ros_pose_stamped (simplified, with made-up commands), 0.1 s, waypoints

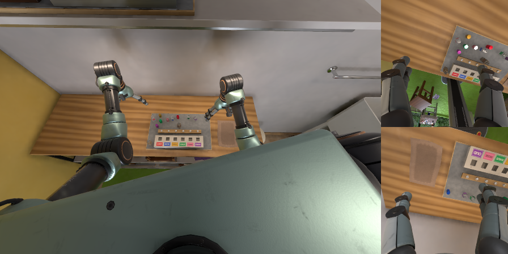R 439 -261 233, 0 -1 -100, 0 100 -1, 126, tips 0 -75 146, 12 74 147, -12 74 147. L 595 192 261, 0 -1 -100, 0 -100 1, 126, tips 0 75 145, 12 -74 147, -12 -74 147. Base. Head -15 64. Camera 115 -5 865, 41 -12 -90, -26 -97 1
right_pose: {position: {x: 0.4386, y: -0.2615, z: 0.2326}, orientation: {x: 0.000, y: -1.000, z: 0.004, w: 0.002}}
right_gripper: {position: 0.1261}
right_thumb: {thumb_x: 0.0000, thumb_y: -0.0749, thumb_z: 0.1456}
right_index: {index_x: 0.0115, index_y: 0.0736, index_z: 0.1467}
right_middle: {middle_x: -0.0115, middle_y: 0.0736, middle_z: 0.1467}
left_pose: {position: {x: 0.5949, y: 0.1918, z: 0.2614}, orientation: {x: 1.000, y: 0.000, z: -0.002, w: 0.004}}
left_gripper: {position: 0.1261}
left_thumb: {thumb_x: 0.0000, thumb_y: 0.0751, thumb_z: 0.1454}
left_index: {index_x: 0.0115, index_y: -0.0741, index_z: 0.1465}
left_middle: {middle_x: -0.0115, middle_y: -0.0741, middle_z: 0.1465}
base: {forward: 0.0000, left: 0.0000, turn_left: 0.000}
head: {pan: -0.259, tilt: 1.124}

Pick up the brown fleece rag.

right_pose: {position: {x: 0.4364, y: -0.2682, z: 0.2315}, orientation: {x: 0.000, y: -1.000, z: 0.000, w: 0.001}}
left_pose: {position: {x: 0.5932, y: 0.1847, z: 0.2634}, orientation: {x: 1.000, y: 0.000, z: 0.000, w: 0.000}}
base: {forward: -0.0151, left: -0.0440, turn_left: -0.009}
